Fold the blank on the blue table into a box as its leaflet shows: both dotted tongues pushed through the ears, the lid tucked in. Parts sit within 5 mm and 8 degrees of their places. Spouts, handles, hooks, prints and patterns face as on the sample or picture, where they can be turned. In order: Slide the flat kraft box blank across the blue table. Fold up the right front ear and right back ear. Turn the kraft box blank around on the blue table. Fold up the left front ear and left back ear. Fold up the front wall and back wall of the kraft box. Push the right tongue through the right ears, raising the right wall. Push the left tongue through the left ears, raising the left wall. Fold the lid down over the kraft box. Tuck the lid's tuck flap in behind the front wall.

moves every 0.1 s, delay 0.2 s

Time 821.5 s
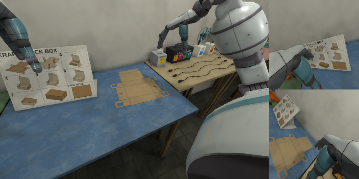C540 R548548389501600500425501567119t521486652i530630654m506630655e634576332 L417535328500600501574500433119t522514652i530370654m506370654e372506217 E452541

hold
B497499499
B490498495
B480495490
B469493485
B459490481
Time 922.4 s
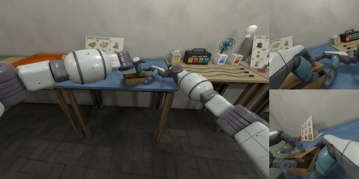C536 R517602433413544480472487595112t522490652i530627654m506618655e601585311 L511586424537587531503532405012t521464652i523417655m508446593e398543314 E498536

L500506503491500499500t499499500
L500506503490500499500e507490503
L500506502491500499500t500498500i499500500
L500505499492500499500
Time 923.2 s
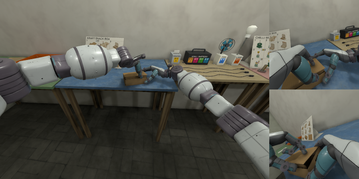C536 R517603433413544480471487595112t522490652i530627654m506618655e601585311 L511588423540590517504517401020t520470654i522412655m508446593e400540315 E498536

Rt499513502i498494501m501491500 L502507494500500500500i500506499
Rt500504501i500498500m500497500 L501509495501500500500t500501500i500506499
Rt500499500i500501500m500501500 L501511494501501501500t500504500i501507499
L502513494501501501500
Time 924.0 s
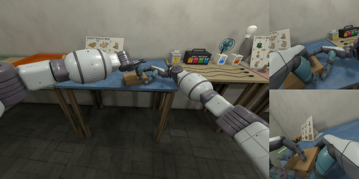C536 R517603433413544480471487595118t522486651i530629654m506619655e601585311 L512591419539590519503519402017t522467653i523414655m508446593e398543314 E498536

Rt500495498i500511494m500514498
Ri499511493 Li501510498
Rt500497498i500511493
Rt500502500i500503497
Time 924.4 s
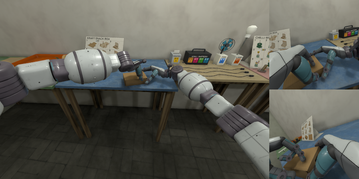C536 R517603433413544480471487595119t522481650i530635652m506630654e601585311 L512591418539590519503520402016t522467653i523416655m508446593e398542314 E498536

Rt500502500i500497501m500501499
R501500501t500498498i500498500m500505497
R503499501t500495497i500501499m500506496 L501506499
R507497502i500502499 L501502499
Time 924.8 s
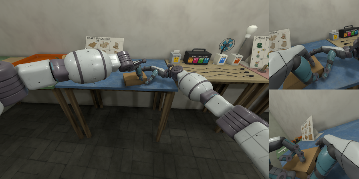C536 R517603433413544480471487595119t521482649i530639648m506634653e601585311 L512591418539590519503520402015t522467653i523418655m508446593e398542314 E498536

R513496503 L500497498t500502500i500504499
R519493505i500498502 L498488496t500506500i499496500
R524491506i500498501 L495476494t500509500i498487501
R526488506 L491468490t500508500i498486501e488481494
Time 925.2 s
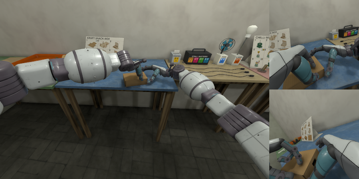C536 R521601434413544480471487595119t521477647i530641647m506639649e602584311 L512590417539590518503518402013t521468653i524423653m508446593e398542314 E498536

R527489506 L487467486e483480491
R524490505 L484473487i499495500e482483490
R519493504 L486480488
R511497503 L491489493
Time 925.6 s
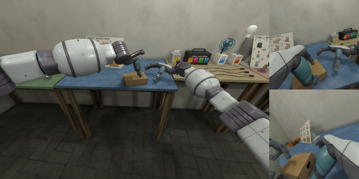C536 R531597437412544480471487595119t522477646i530639648m506639649e603581312 L508578413539590518503518402029t521477653i522409655m508446593e393535311 E498536

hold
hold
R500500500
hold
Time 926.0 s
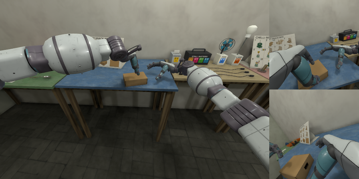C536 R535595438412544480471487595119t522476646i530639648m506639649e603578313 L505574411539590518503518402030t521477653i522407654m508446593e389532309 E498536

hold
L499500500
L498500500
hold
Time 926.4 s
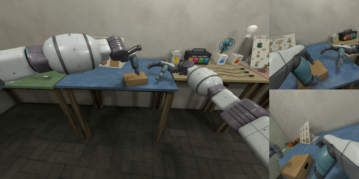C536 R535595437413544480471487595119t522476646i530639648m506639649e603578312 L505574411539590518503518402030t521477653i522407654m508446593e389532309 E498536

hold
hold
hold
hold
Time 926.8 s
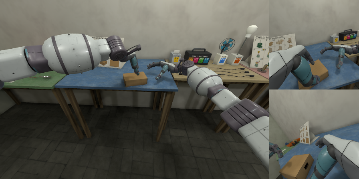C536 R535595437413544480471487595119t522476646i530639648m506639649e603578312 L504574411539590518503518402030t521477653i522407654m508446593e388532309 E498536

hold
hold
hold
hold
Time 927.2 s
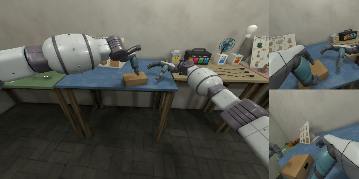C536 R535595437413544480471487595119t522476646i530639648m506639649e603578312 L504574411539590518503518402030t521477653i522407654m508446593e388532309 E498536

hold
hold
hold
hold
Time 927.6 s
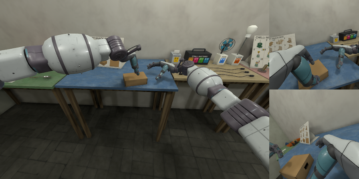C536 R535595437413544480471487595119t522476646i530639648m506639649e603578312 L504574411539590518503518402030t521477653i522407654m508446593e388532309 E498536

done
